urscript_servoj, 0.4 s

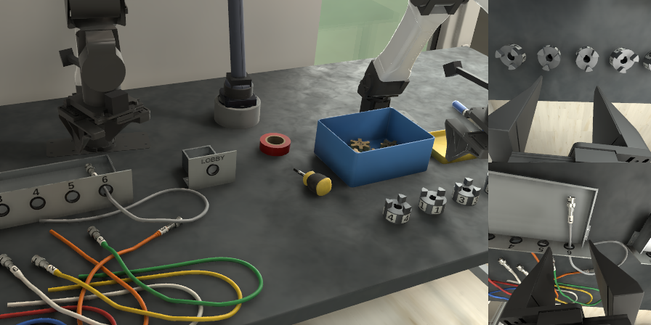R joints 1 -13 119 74 89 -27, 237 -313 109, 1 2 -100, -48 88 1, 53. L joints 1 29 71 84 90 0, 397 295 113, -7 -1 -100, 2 100 -1, 75. Camera 1107 -322 591, -82 25 -52, 27 96 5
servoj([0.0256, -0.2261, 2.0707, 1.2852, 1.5546, -0.4746]) # right
rq_move(76) # right
servoj([0.0126, 0.4984, 1.2458, 1.4648, 1.5624, -0.0051]) # left
rq_move(0) # left

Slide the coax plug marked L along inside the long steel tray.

servoj([0.0387, -0.1911, 2.0067, 1.3423, 1.5622, -0.4588]) # right
